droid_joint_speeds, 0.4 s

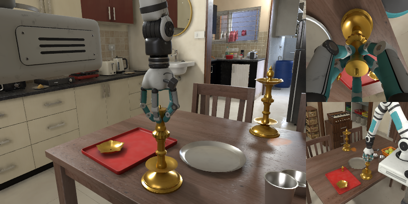R joints 11 34 129 0 17 -94, 441 -70 221, 0 0 -100, 12 99 0, 21, tips 0 -19 145, 18 -7 146, 11 14 146, -11 15 145, -18 -6 145. Torso joints 862. Base. Camera -119 -356 430, 85 47 -25, 48 -88 -3

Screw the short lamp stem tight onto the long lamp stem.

[0.00, 0.00, 0.00, 0.00, 0.01, 1.96, 0.96, 0.000, 0.000, 0.000, 0.000, 0.000, 0.000, 0.000, 0.000, 0.000, 0.000, 0.000, 0.000, 0.000, 0.000, 0.000, 0.000, 0.000, 0.000, 0.000]
